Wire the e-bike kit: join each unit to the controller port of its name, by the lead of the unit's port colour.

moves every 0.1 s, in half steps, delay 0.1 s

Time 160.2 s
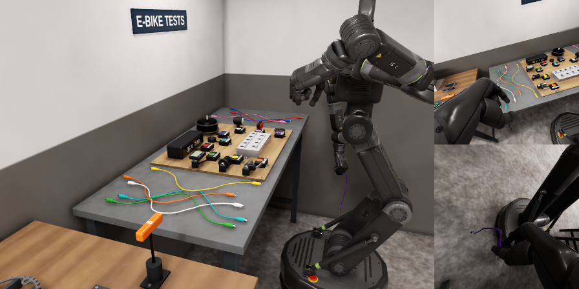C520 R673714703477592533532539414000t541540622i521550622m506544573r490540565l479539559e663585721 L559550470512590541596500472010t515471625i515436626m506456574r490460566l479461560e637539473

R487466501501514498500e509470523
R488464500501516498500e481472521 L498498503498500499500
R484450502506522499500e457462527
R484430506508532498500e453446532
R480416509509540497500e475430539
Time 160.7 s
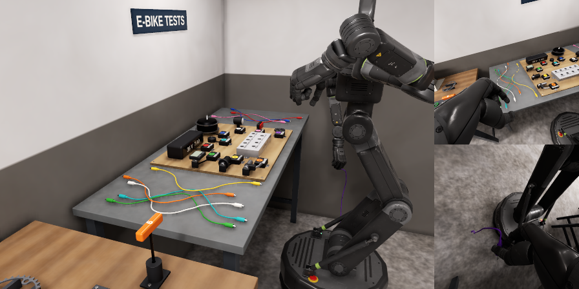C520 R670703703484591539517542411000t541540622i521550622m506544573r490540565l479539559e658576728 L559550471512591540596500472010t515471625i515436626m506456574r490460566l479461560e637538473

R483412508508544495500e513422539
R481410507507544493500e536418537
R481406507506542494500e552416531
R477404506504542493500e562412526 L499498502
R478402508503542492500e577414517
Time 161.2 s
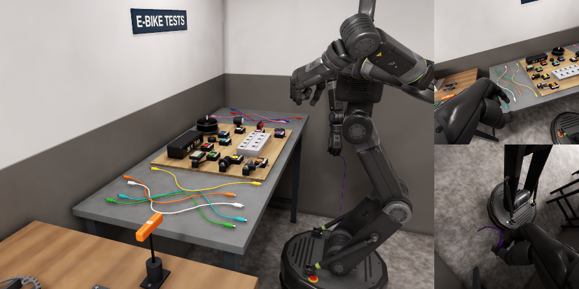C520 R667681705503588547487547412000t541540622i521550622m506544573r490540565l479539559e666556736 L559550471512591541596500472010t515471625i515436626m506456574r490460566l479461560e637538473

R480398509500542493500
R482394510500542493500
R485392509499542494500
R485388509495542492500 L498500503
R487382509492542495500 L486504517500504500500
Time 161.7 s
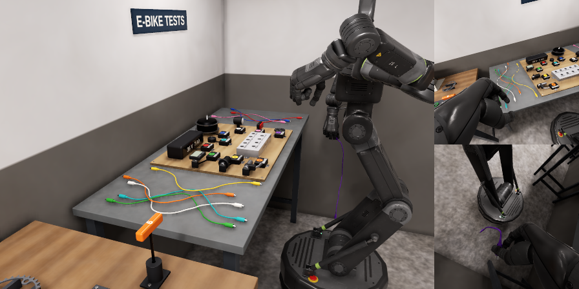C520 R663656706524588541460547421000t541540622i521550622m506544573r490540565l479539559e694538732 L559550471512591541596500472010t515471625i515436626m506456574r490460566l479461560e637539473

R488378511492540495500 L473510538503508499500
R491376513491540496500 L454516563503514499500
R492376516489538495500 L441522581504516498500
R495376516488538497500e576464426 L431528596504520498500
R497376515487538499500e571472422 L426530607507522497500
